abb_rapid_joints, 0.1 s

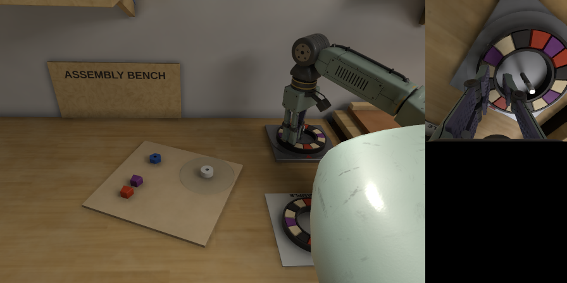R joints 44 101 -80 83 100 -101 6, 792 -15 51, 0 0 -100, 57 -82 0, 19. Torso joints 611. Base. Camera 44 261 543, 82 -5 -57, -4 -100 3
MoveAbsJ [44.0,100.9,-80.3,83.0,99.9,-100.9,6.1], vmax, fine, tool0;
g_MoveTo 19.2;
Set_torso [611.0];
Set_base [0.0,0.0,0.0];

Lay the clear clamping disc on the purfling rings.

g_MoveTo 36.0;
